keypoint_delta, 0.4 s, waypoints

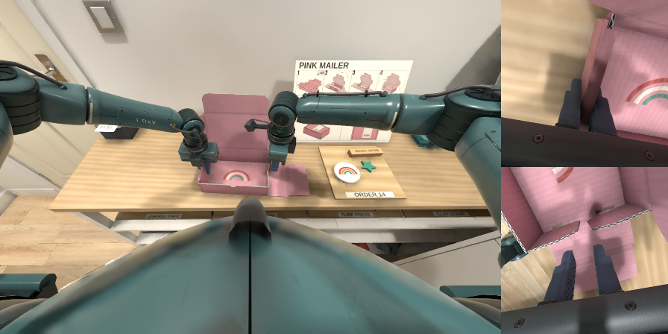R 78 454 359, 1 100 4, 17 -4 99, 23. L -160 519 382, 0 100 1, 100 0 -6, 10. Base. Head 0 53. Camera 1372, 0 80 61, 100 0 0

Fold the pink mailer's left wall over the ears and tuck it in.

R552497496493498518507502465 L499513500496499500505499499 B500500500 E499500
